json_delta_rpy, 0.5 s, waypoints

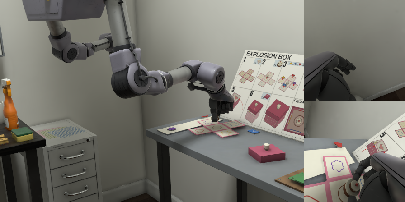R 413 -315 34, 0 0 -100, 94 35 0, 14, tips 16 24 109, 22 62 110, 5 45 64, -12 42 57, -28 39 52. L 592 425 107, 0 0 -100, -100 0 0, 96, tips 15 12 123, 26 -105 124, 5 -106 125, -16 -106 122, -40 -102 103. Base. Camera -744 -1241 478, 65 72 -24, 73 -68 -5

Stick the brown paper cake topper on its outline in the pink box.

{"right": {"position": {"x": 5.4, "y": -3.3, "z": -29.7}, "rotation": {"roll": -0.2, "pitch": 0.3, "yaw": 0.0}, "grip": 0.00, "thumb": {"thumb_x": 0.6, "thumb_y": 2.2, "thumb_z": -1.4}, "index": {"index_x": 0.0, "index_y": -5.6, "index_z": -2.4}, "middle": {"middle_x": 0.0, "middle_y": 0.0, "middle_z": -0.1}, "ring": {"ring_x": 0.2, "ring_y": -0.7, "ring_z": 0.5}, "little": {"little_x": 0.2, "little_y": 0.1, "little_z": -0.2}}, "left": {"position": {"x": 0.1, "y": -0.2, "z": -0.1}}, "base": {"forward": -0.1, "left": -0.1, "turn_left": 0.0}}
